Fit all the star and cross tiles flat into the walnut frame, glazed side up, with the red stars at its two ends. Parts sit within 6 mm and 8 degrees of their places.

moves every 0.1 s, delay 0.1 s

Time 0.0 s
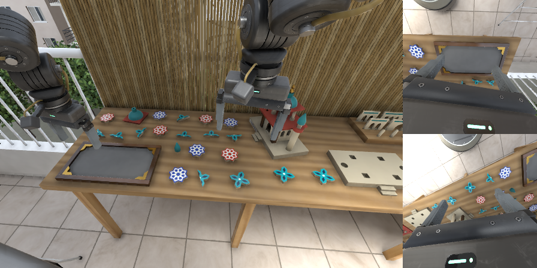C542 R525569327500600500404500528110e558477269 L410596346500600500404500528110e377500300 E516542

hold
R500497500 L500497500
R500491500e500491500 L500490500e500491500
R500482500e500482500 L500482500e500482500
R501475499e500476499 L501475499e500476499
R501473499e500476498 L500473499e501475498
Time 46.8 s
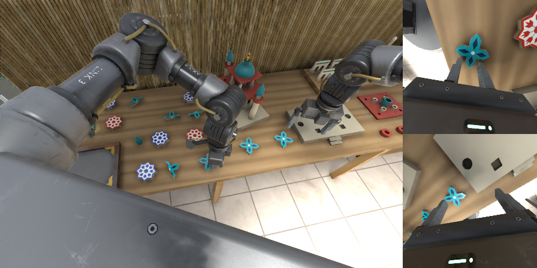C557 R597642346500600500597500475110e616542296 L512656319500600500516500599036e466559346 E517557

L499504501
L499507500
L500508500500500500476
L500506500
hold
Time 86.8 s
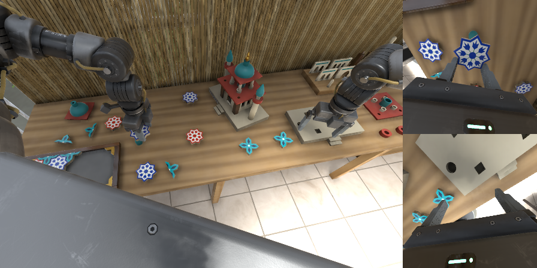C557 R607642342500600500597500475110e622541291 L441640338500600500517500599054e387545335 E517557

L437499476500498500500e440503451
L439501473500496500500
L443500470500493500500
L445499469500490501500
L446499467499488501500
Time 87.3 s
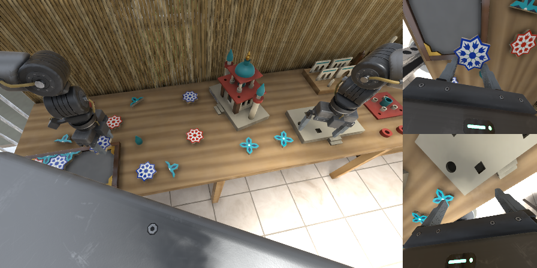C557 R607642343500600500597500475110e622541291 L410640324501600500507500600054e357549305 E517557

L448501466499488500500
L450507462500488500500
Re500500499 L451514460500488501500e480502426
L455518461500489501500e488493437
L460519465500492501500
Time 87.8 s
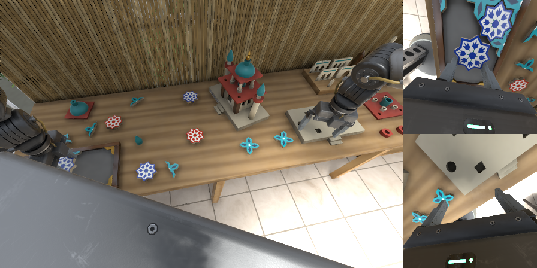C557 R607642343500600500597500475110e622541292 L385645305501600499486501599054e344552268 E517557

L471517475500495501500
L482514483500497500500
L492509492
L498505497
hold
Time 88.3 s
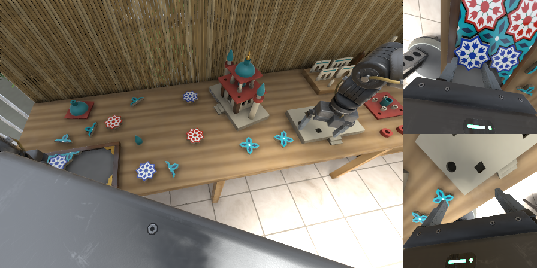C557 R607642343500600500597500475110e622541291 L376651297501600499481501598054e344550257 E517557

L500500500
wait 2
L500500501
L500501501
L500502501
L501504501
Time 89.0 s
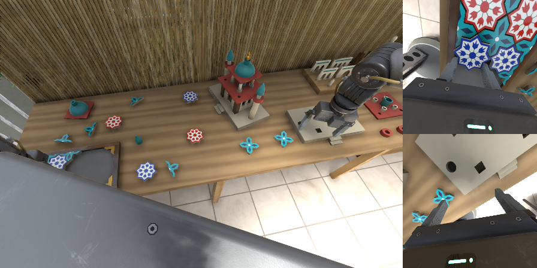C557 R607642343500600500597500475110e622541291 L376652298501600499481501598054e344551257 E517557

L501505500
L500506499
L500506500
L500505500
L500504500
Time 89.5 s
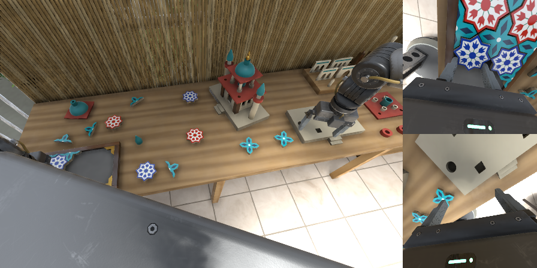C557 R607642343500600500597500475110e622541291 L376655298501600499481501598054e344551259 E517557

L500503500
L500502500500500500510
L500501499500500500509
hold
hold
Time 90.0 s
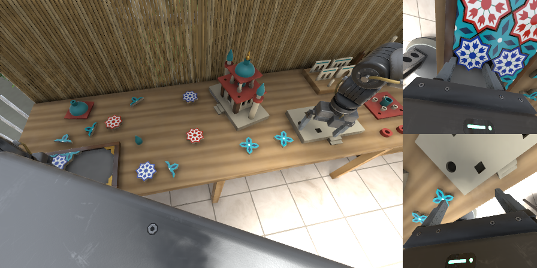C557 R607642343500600500597500475110e622541291 L376656298500600499481501598064e343551260 E517557

hold
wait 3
L500493500
L501486501500500500473e500500493
L507482503
L517483507500501500500
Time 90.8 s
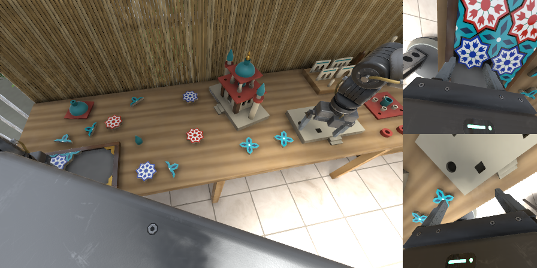C557 R607642343500600500597500475110e622541291 L376652298501600499481501598063e344551258 E517557

L533489513500502500500
L547496520500503500500
L557500524500503500500
L561500523500504500500
L563500522500505500500
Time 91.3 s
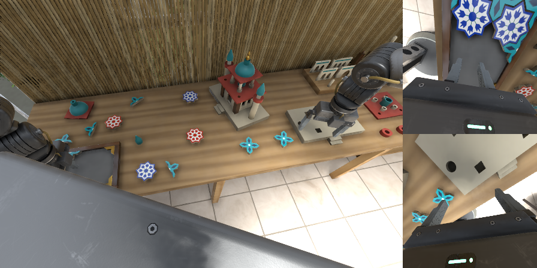C557 R607642343500600500597500475110e622541291 L397649307500600500485500599036e349553288 E517557

L564500521500505500500e548506590
L564500521500505500500
L564499521500505500500
L564499518500505500500
L563500517500505500500
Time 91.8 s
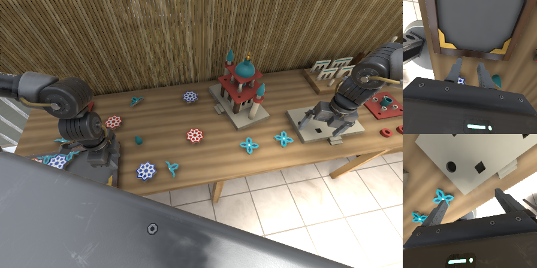C557 R607642343500600500597500475110e622541291 L430649317500600500494500600036e379556330 E517557

L564500516500506499500
L565500516500506499500e570499536
L565499515500505500500e572496530
L564499514500504500500e573489523
L565500513500504499500e569490516
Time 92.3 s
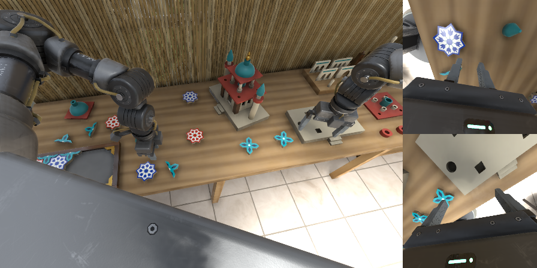C557 R607642343500600500597500475110e622541291 L463649326500600499504501600036e417555348 E517557

L564499512500504499500e563492510
L564499511
L565500510500502500500
L566500509
L565500508
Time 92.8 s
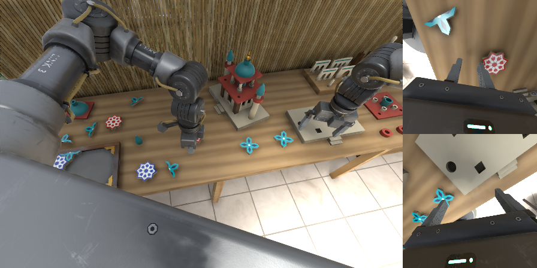C557 R607642343500600500597500475110e622541291 L497649331500600499509501600036e449554350 E517557

L565500507e558500489
L566500506e558499484
L565499506
L565499505
L560507503
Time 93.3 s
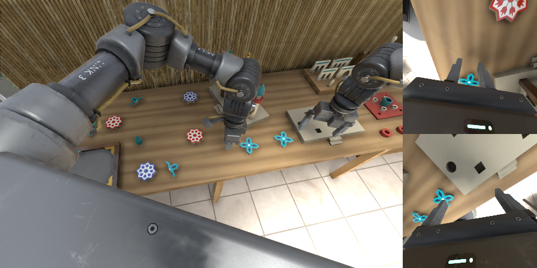C557 R607643343500600500597500475110e622542292 L531650335499600499509501600036e480555341 E517557

L553511503
L538514502
L523513501
L510510502
L503506501
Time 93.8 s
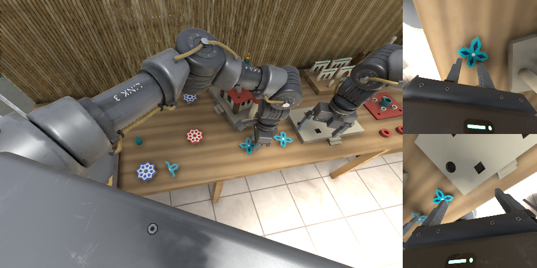C557 R607643343500600500597500475110e621542292 L552655336500600499509501600036e497561329 E517557

hold
hold
hold
L500502502500499500500
L499505503
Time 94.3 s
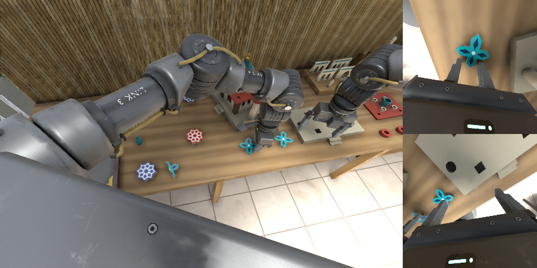C557 R607643343500600500597500475110e622542292 L552656336500600499508501600036e498561329 E517557

L499508502
L500509501500500499476
L500506500
hold
hold
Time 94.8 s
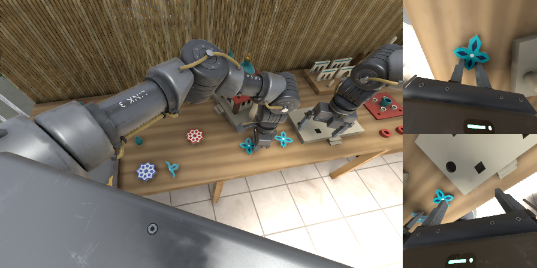C557 R607643343500600500597500475110e622542292 L552659337501600499508501600022e497564329 E517557

L500500500
hold
R500500500500500500460 L500499500
R498501500500500500460 L500493500
R495501499500500500460 L499486500
R490502498500500500460 L492479499501499501500
R487503497500500500460 L481476497e481481517
